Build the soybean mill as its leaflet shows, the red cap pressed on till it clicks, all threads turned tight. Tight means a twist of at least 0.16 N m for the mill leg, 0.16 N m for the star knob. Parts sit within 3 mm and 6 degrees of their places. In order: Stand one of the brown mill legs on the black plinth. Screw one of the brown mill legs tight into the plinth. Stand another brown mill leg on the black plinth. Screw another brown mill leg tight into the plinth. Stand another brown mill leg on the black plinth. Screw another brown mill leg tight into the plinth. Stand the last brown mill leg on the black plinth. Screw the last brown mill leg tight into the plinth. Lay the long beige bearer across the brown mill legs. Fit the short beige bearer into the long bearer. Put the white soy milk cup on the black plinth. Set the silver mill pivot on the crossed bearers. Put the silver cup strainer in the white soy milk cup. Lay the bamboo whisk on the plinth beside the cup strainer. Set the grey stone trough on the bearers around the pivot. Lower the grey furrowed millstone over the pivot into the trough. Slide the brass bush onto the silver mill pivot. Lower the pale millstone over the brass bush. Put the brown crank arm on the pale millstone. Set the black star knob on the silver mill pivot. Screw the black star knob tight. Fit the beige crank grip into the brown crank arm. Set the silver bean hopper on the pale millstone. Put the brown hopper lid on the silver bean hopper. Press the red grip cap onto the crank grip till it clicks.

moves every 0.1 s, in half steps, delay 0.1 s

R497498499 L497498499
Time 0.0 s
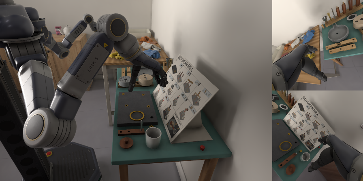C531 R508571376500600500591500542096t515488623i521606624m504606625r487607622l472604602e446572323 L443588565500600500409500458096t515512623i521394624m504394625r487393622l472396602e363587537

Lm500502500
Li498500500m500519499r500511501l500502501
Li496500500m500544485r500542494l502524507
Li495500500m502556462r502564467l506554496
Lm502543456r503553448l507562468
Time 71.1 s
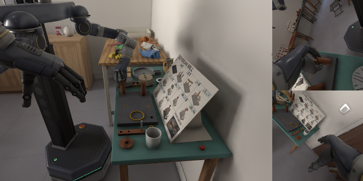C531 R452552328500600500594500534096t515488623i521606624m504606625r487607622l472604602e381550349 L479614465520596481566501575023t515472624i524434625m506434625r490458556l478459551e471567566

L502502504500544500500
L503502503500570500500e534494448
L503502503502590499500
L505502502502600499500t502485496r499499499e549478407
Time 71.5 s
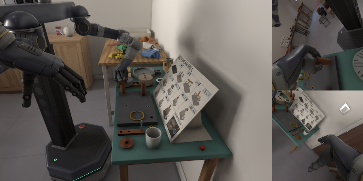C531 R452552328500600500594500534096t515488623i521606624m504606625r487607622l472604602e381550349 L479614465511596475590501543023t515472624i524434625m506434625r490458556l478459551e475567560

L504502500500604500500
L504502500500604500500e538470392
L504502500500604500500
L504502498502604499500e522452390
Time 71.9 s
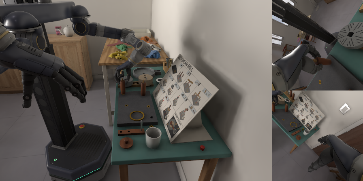C531 R452553328500600500594500534096t515488623i521606624m504606625r487607622l472604602e381550349 L480614465490596474595501467023t516472624i524434625m506434625r490457556l478458551e484562539

L501502497502596499500e513446405
L500502500502560499500
hold
L499500503499504498500
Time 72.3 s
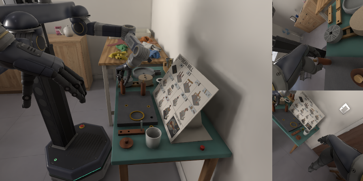C531 R452553328500600500594500534096t515488623i521606624m504606625r487607622l472604602e381550349 L480614464478596484563502422023t516472624i524434625m506434625r489457556l478458551e487554521

hold
Lt500489497i499507498m500505498
L499502503500498500500t500496499i500502499m500502499
L499502503500492500500t500501500i500499500m500499500
L499502503501474497500t500502500i500498500m500498500
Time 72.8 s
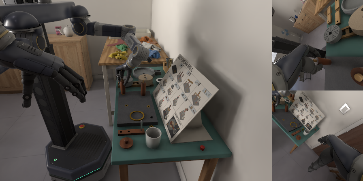C531 R452552328500600500594500534096t515488623i521606624m504606625r487607622l472604602e381550349 L480614464478596484563501422024t516472624i524434625m506434625r489457556l478458551e487554521

L497500503500452496500t500503500i500497500m500497500e500506539
L495500504499426494500
L493500505501406493500e490516587
L492498506503398492500i500499500r500501501l500501501e483510597
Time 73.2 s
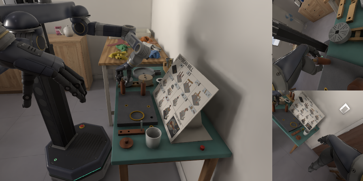C531 R452552328500600500594500534096t515488623i521606624m504606625r487607622l472604602e381550349 L480614464488597478586499449030t516475624i524431625m506430625r489457556l478458551e487556530

L493496503504396494500t500501500r500501502e477508593
L494498501505394496500r500502506l501502505e472508586
L496500500505394496500t499501500m500499500r500501504l501501504
L495498498505396498500e475486563
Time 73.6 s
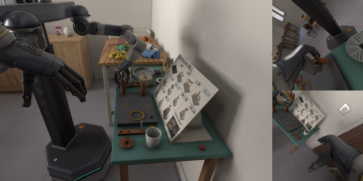C531 R452552328500600500594500534096t515488623i521606624m504606625r487607622l472604602e381550349 L479614465508598480599495515031t516476624i524430625m506430625r490458557l478459552e482557550

L495498498506400499500r501502503l501500505e484460548
L497498499506410499500r501502503e493442529
L497498499504420500500r500501503
L497498499504424500500r500500502l500500501
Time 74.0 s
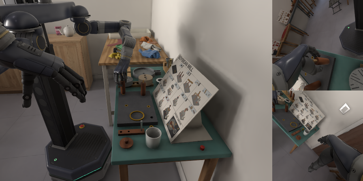C531 R452552328500600500594500534096t515488623i521606624m504606625r487607622l472604602e381550349 L479614465519598497560490579032t515476624i524430625m506429625r490460562l479461557e478550561

L497500499505426502500e509442485
L499500498503428503500r500499501e511450471
L500498500504426505500r500499501
L500498500502418505500
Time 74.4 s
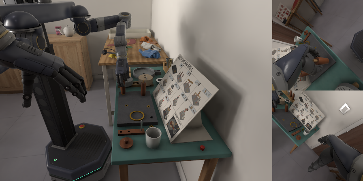C531 R452552328500600500594500534096t515488623i521606624m504606625r487607622l472604602e381550349 L479614464514598513501487599032t515476624i524430625m506429625r490461565l479461559e480538558

L502500499502412505500
L502500499501406508500r500500501e520520452
L503498501501398508500
L503500503501394506500e518522437
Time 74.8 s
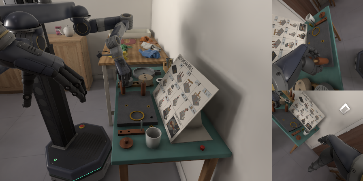C531 R452552328500600500594500534096t515488623i521606624m504606625r487607622l472604602e381550349 L479614464498598519441483579032t515476624i524430625m506429625r490460566l479461559e483541550

L502500504499394507500
L502500504497394508500e512528447
L501500506497394508500
L499500507496394506500e505530456
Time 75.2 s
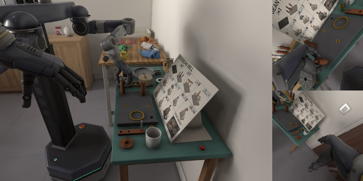C531 R452552328500600500594500534096t515488623i521606624m504606625r487607622l472604602e381550349 L479614464480598508403479513032t515476624i524430625m506429625r490460566l479461559e486547538

L497500508493394505500e504510463
L496500506493396503500e504490470
L496500506492398501500e502484471
L498500505496430500500
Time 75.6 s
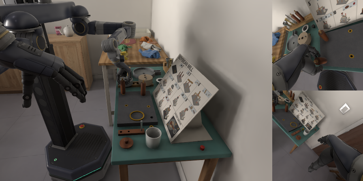C531 R452552328500600500594500534096t515488623i521606624m504606625r487607622l472604602e381550349 L479614464479597485424474441032t515476624i524430625m506429625r490460566l479461559e487549530

hold
hold
L499500503500500500500
hold
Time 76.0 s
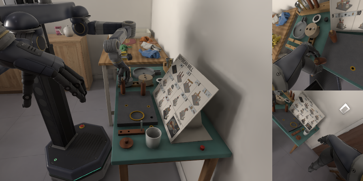C531 R452552328500600500594500534096t515488623i521606624m504606625r487607622l472604602e381550349 L479614464485596478445473421032t515476624i524430625m506429625r490460566l479461559e487549528

Lt500499500i500502500m500502500
L498498501500502500500t500490500i500510500m500510500
L498498501500506500500t501494499i499503499m500503499r500500499
L498498501498522501500t502481495i498508498m500508497r500500497l500500498
L498500501498544501500t504468487i497514495m499514493e499486513
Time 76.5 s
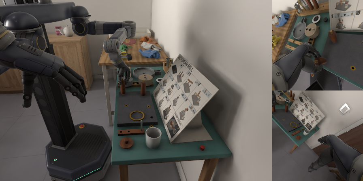C531 R452552328500600500594500534096t515488623i521606624m504606625r487607622l472604602e381550349 L479614464484596478442473423026t515473624i524432625m506432625r490460566l479461559e487548528

L500500500500572500500t503464483i498519493m499518491r500500497l501500497
L502498499500598500500t503463483i498521493m499520491r500500497e497472534
L500498500498610501500m500521491l501499498
L499498498498612501500r500500497l500500498e492478556
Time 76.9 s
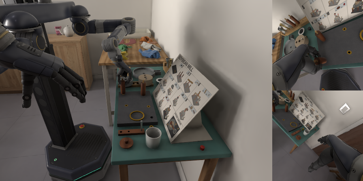C531 R452553328500600500594500534096t515488623i521606624m504606625r487607622l472604602e381550349 L479614464474596492409473470023t516471624i524433625m505432625r491460562l479461556e487544533

L499498498498614501500r500500497l500500498
L497500499498614501500e486486552
L496500500500610500500i496518494r500499497l500499498
L496498500500606500500e488484538
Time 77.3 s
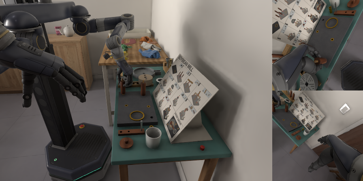C531 R452552328500600500594500534096t515488623i521606624m504606625r487607622l472604602e381550349 L479614464477596515418473550023t516471624i525434625m505432625r491460559l479460554e485540545

L496500500499600503500e491484524
L496500502499596503500t502463482i497519493r499499499l500499498
L496500502501596502500
L496500502500596500500
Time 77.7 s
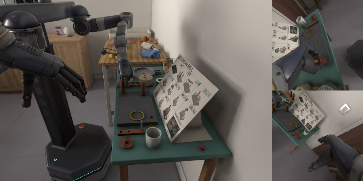C531 R452552328500600500594500534096t515488623i521606624m504606625r487607622l472604602e381550349 L479614464493596526474473593023t516471624i524434625m505432625r490459557l478459552e483538551

L497500503500596500500r500499499e505530491
L497498503502600499500
L497500503502604499500e511524469
L495500504502610499500
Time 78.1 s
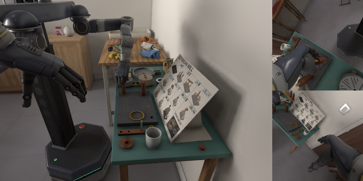C531 R452552328500600500594500534096t515488623i521606624m504606625r487607622l472604602e381550349 L479614464513596524544473585023t516471624i524434625m505432625r490458556l478459551e483544550

L498500505502614499500e513516451
L498500505503614501500
L498500505504614498500e512502438
L498500505501614497500e510490439
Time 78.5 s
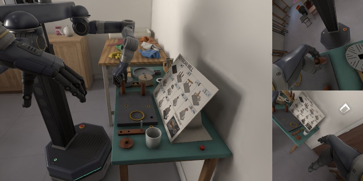C531 R452552328500600500594500534096t515488623i521606624m504606625r487607622l472604602e381550349 L479614464526596506594473523023t516471624i524434625m505432625r490458556l478459551e486548541

L500500504501616497500t501463482r500499500e508476444
L500500504501616497500e506474445
L500500504503614497500
L499498503503580497500
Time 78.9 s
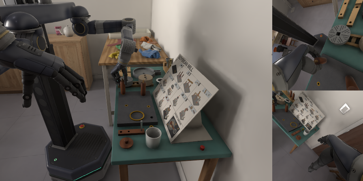C531 R452552328500600500594500534096t515488623i521606624m504606625r487607622l472604602e381550349 L479615464521596483578473444023t515471624i524434625m505432625r490457556l478459551e487545530

L499498503501534497500
hold
hold
L498498501501498497500t500475491i498512497m501514495
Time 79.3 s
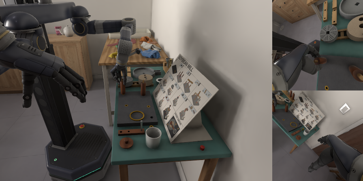C531 R452552328500600500594500534096t515488623i521606624m504606625r487607622l472604602e381550349 L479615464516596479561473426023t515471624i524434625m505432625r490457556l478459551e488544526

L496498502501492497500t500494498i500503499m500503499e500496496
L496498500498474496500t500501500i500499500m500499500
L496500500498452496500t500502500i500498500m499497500e500502515
L496500500499422498500t500503500i499497500m500496500
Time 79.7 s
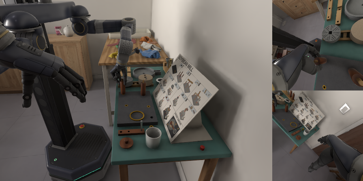C531 R452552328500600500594500534096t515488623i521606624m504606625r487607622l472604602e381550349 L479615464520596481571473435027t515473624i524432625m505431625r490457556l478459551e488544527

L497498499500398500500m500497500e498508536
L500498500500388500500m500501500
L500498500500386500500e494506546
L500500500500386500500
